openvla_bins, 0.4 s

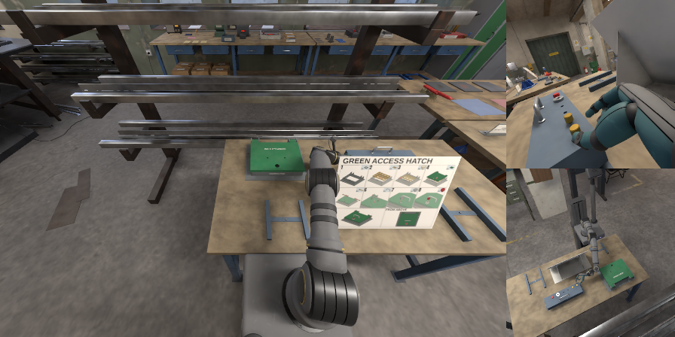R 506 -50 833, 73 -13 67, 64 48 -60, 16, tips 13 19 105, 13 60 106, 5 36 63. Base. Head 0 49. Camera 677, 0 -66 -75

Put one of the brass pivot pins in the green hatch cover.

138 127 137 128 128 128 52 128 128 128 128 128 128 128 128 128 128 128 128 128 128
